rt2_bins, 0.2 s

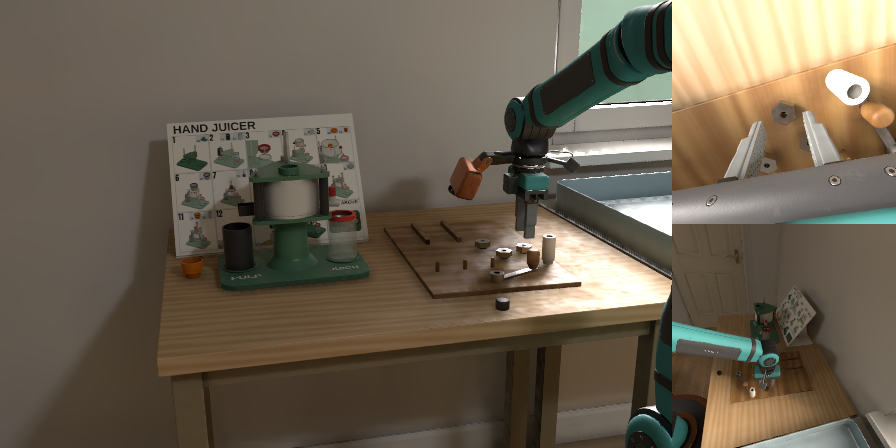R 581 -26 62, 0 0 -100, -98 19 0, 41. Camera -672 712 505, 92 -25 -29, -27 -96 -3

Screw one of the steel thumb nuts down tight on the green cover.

0 128 128 128 128 128 128 159
